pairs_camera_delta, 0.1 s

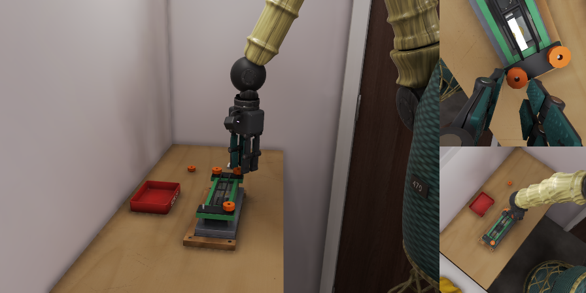R 63 43 1006, -2 94 34, -61 -28 74, 32. Camera 1364, 1 -94 -34

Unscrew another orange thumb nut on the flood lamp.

position x=+4 y=+4 z=-9 rotation rx=-0.7 ry=+27.4 rz=+9.5
